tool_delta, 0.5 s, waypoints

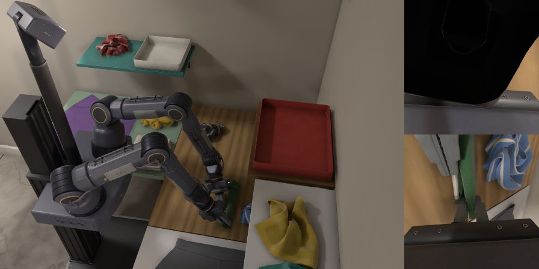R 75 1382 876, 60 79 -14, 77 -62 -17, 13. L 62 1383 951, 21 68 -71, -86 47 19, 0. Base. Camera 2154, -1 70 72, 100 2 0

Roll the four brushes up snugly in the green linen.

R500500500500500500494 L499500498500500500505 B500500500
